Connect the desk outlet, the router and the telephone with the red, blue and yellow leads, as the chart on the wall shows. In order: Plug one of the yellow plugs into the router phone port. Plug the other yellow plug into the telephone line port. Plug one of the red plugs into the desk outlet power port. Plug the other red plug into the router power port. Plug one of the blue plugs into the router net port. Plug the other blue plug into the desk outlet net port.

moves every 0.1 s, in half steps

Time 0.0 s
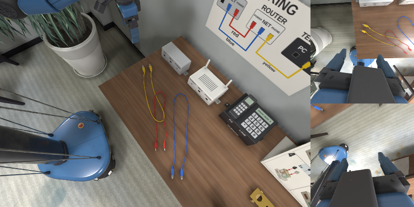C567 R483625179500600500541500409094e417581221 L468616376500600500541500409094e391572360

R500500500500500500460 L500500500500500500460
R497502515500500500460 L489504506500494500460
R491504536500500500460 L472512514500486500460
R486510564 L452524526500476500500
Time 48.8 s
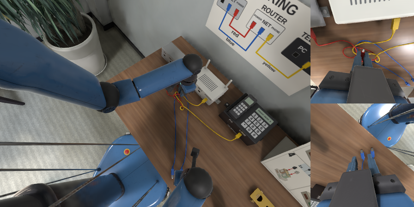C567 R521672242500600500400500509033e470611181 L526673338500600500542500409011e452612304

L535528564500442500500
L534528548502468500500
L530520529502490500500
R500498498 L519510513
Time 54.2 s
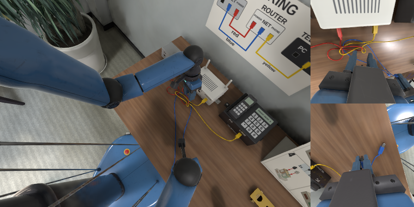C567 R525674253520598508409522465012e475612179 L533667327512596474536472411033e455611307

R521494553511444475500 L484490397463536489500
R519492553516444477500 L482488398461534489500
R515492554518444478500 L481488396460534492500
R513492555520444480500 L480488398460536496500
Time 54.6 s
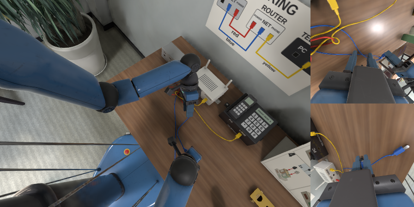C567 R529672265529591529436541435012e476611178 L529665305508584446510446417033e451613304

R513492555523444483500 L479488404461534498500
R511492555524444485500 L485488425467526500500
R511492557526444487500 L490492449478518500500
R509490555527444491500 L495496473488510500500
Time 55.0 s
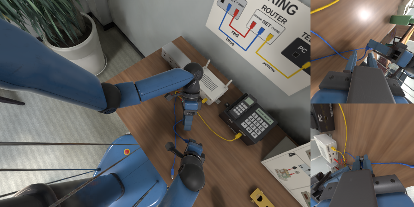C567 R532671277520581556473559424012e473612181 L526663290497571430496430429033e453612303

R506490550526448495500 L496498491
R506490542522458496500
R504492530516470497500
R501496514508484498500
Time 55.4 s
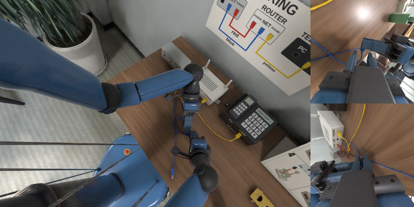C567 R533669285504571570495570429012e473614189 L525663290496571429496429429033e453612303

hold
hold
R500500498500500500500 L500500500
hold
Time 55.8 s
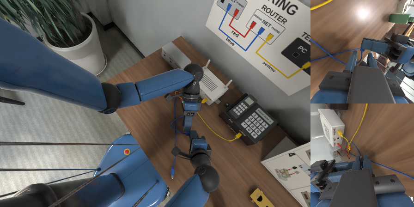C567 R533669285504571570496571429012e474614189 L525663290496571429496429429033e453612303

hold
L500514488
L499526474
L499528472
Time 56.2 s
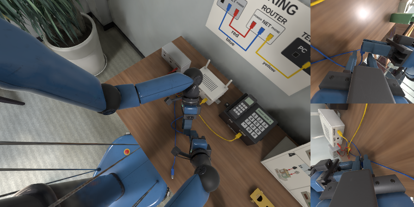C567 R533669285504571570496570429012e474614189 L525667286496571429496429429033e453612302

L500524478500500500467
L499514486
L501504494
hold
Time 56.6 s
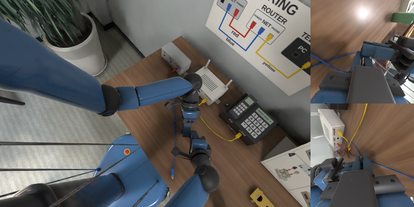C567 R533669285504571570496571429012e474614189 L525669284496571429496429430015e453612301

hold
L500500500
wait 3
R498498500500500500521
hold
hold
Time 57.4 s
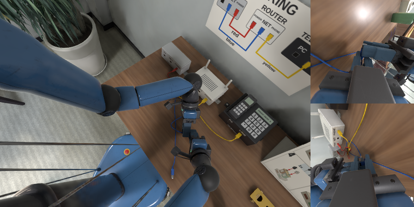C567 R533669286504571570496570429027e474614189 L525669284496571429496429430014e453612301

R500500500
hold
hold
R500490490
R500472471
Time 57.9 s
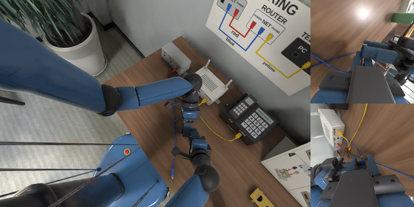C567 R533668285504571570496570429033e473614189 L525669284496571429496429429014e453612301

R497464454490508502500 L502500512506494501500
R492472440472522503500 L507502533518484500500
R486486440456534507500 L513506557531474500500
R484502450451542512500 L517510578539464502500
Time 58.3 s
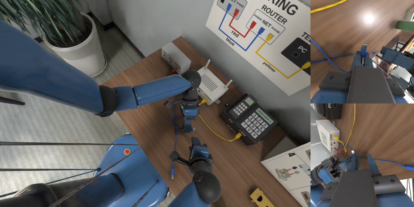C567 R531662273511583555483556419033e469612184 L527670291503579439505439421014e450613300

R484512458452546516500 L520510592546460507500
R480514461452546518500 L519508598547458511500
R478514460457548521500 L517508597547458513500
R473514456465556521500 L515508597546456517500
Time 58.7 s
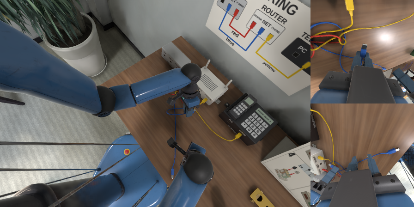C567 R527665264511597520449523417033e477614185 L531672311511595472535470411014e449613300

R469516455477560517500 L519514594543460520500
R467516456486564513500 L526526591536466519500
R465516456492566510500 L530530571525476515500
R467514456495566507500 L532526547512488508500
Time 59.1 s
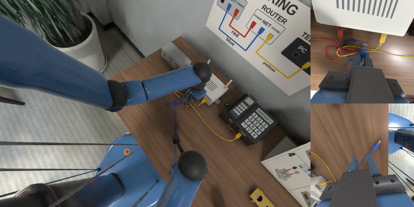C567 R520669254506600503414507449033e477613182 L536677330501600499559498419014e460609304

R467514456497566507500 L525518526
R465514458500566508500
R468512463499558506500
R476510472499546504500
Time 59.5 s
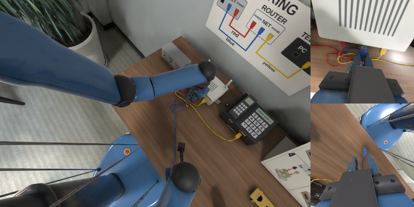C567 R513672245501600500400501495033e473610175 L540679333500600501560500420014e465607306

R486506482501530504500 L500500500
R495502493500512502500
hold
hold
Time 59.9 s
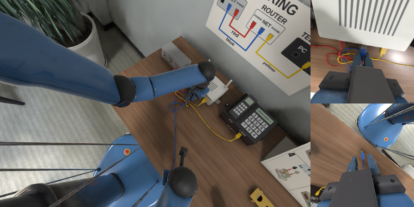C567 R511672243500600500400500508033e472609173 L540680333500600500560500420014e465607306

R500500500
hold
hold
hold
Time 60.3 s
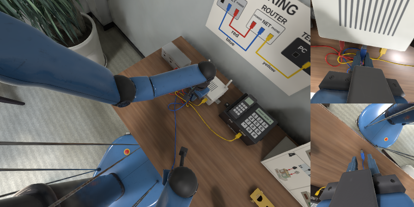C567 R511672243500600500400500508033e472609173 L540679333500600500560500420014e465607306

L501498506
L504498509
L506498509
L507500507
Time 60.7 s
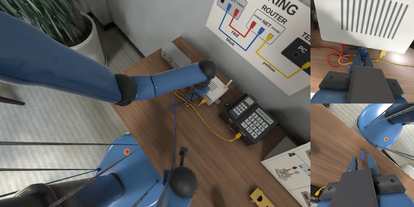C567 R511673243500600500400500508033e472609173 L540679335500600500560500420014e466606307

L507500507
L509498506
L512498508
L512498508500500500500
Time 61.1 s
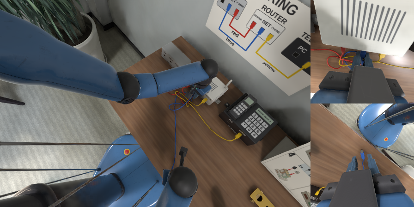C567 R511672243500600500400500508033e472609173 L542679336500600500560500420014e469605308

L512498508
L514498509
L517498513
L519500515
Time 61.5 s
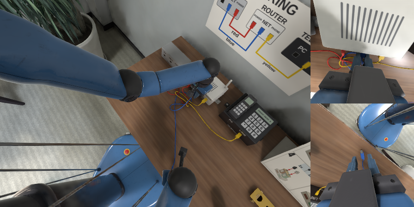C567 R510672243500600500400500508033e472609173 L543679337499600500560500420014e471603309

L519500515
L521498514
L502500502502500498500
hold
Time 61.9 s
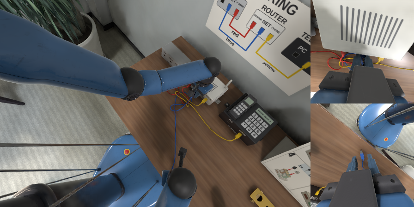C567 R510672242500600500400500508033e472609173 L543679337499600499560500420014e472603310

hold
hold
hold
hold
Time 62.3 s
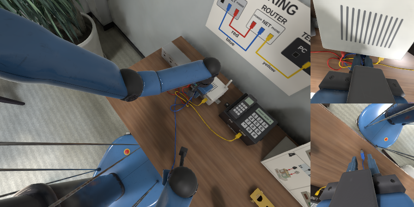C567 R511672243500600500400500508033e472609173 L543679337499600500560500420014e471603310

L502498500502500498500
L500498498
L498498498500500498500
hold
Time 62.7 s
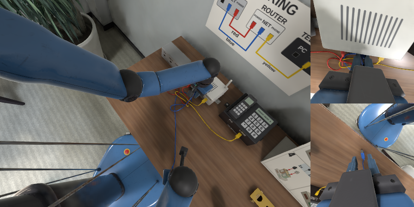C567 R511673243500600500400500508033e472609173 L543680337500600500560500420014e470604309

hold
hold
R500514498 L498498498500500500519
R500532498
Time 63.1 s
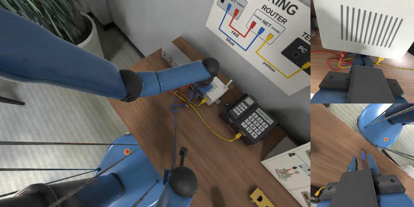C567 R511674243500600500400500508033e472609173 L543680337500600500560500420014e470604309

R500546498
R498552498500498500500
R498544498
R500530498500500500467
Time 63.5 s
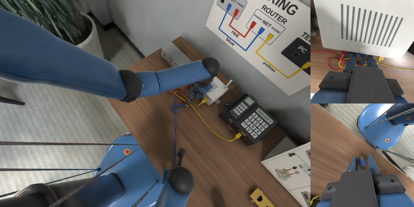C567 R511684243500600500400500507033e473610174 L543679337500600500560500420033e470604309

R500516498
hold
hold
R500500500
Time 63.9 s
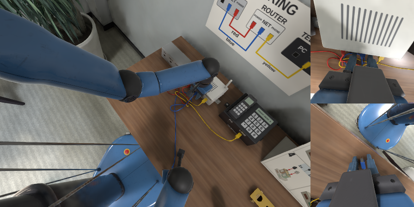C567 R511686242500600500400500508022e473610174 L543679337500600500560500420033e470604309

hold
hold
hold
hold
R500474502500498498500 L493476497500500498500
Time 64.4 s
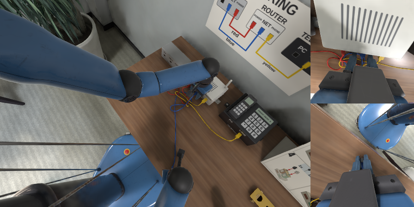C567 R511686242500600500400500508012e473610174 L543679337500600500560500420033e470604309

R500450510502494498500 L482452500495500495500
R502446540500476492500 L459448508486500489500
R504454573501456485500 L438458518476500482500
R505470597502444481500 L431472524471500479500
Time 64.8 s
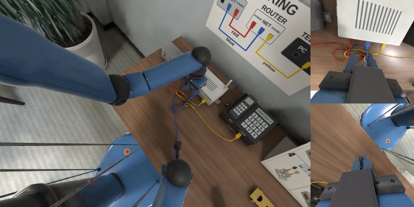C567 R511676251506600501401506489012e479611176 L535669338508599490560487421033e459609308

R507486607504438479500 L432484528469500480500
R507494609508436480500 L434490527469500480500
R505494609513436481500 L436490527469500478500
R503494609515436481500 L434488525471500477500
